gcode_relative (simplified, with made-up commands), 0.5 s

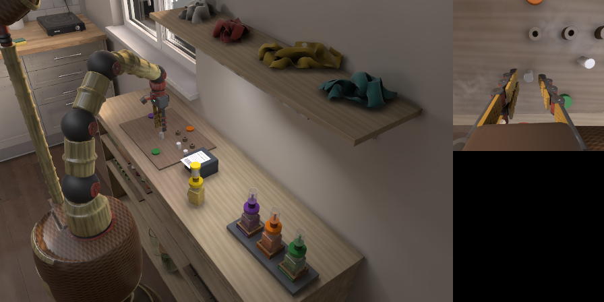R 545 349 85, 0 0 -100, -1 -100 0, 37. Base. Camera -174 -1080 1112, 50 63 -60, 79 -61 2

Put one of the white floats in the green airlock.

G91 G1 X0.7 Y-1.1 Z-5.8
